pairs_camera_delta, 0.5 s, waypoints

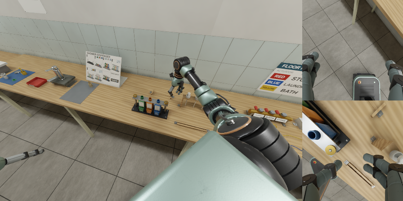R 172 -49 809, 0 68 73, 85 -39 37, 41, tips 0 -29 145, 12 29 147, -12 29 147. L -505 238 421, -20 34 92, 82 -45 34, 126, tips 0 75 145, 12 -74 147, -12 -74 147. Base. Head -35 47. Camera 1595, 0 -68 -73

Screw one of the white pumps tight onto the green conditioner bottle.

R: position x=+55 y=-15 z=+16 rotation rx=+0.2 ry=-39.0 rz=-41.9 grip=+1 thumb thumb_x=+0 thumb_y=-1 thumb_z=+0 index index_x=+0 index_y=+0 index_z=+0 middle middle_x=+0 middle_y=+0 middle_z=+0 | L: position x=+0 y=+0 z=+0 rotation rx=-0.1 ry=+0.0 rz=+0.0 | base forward=+0 left=+0 turn_left=+0.0
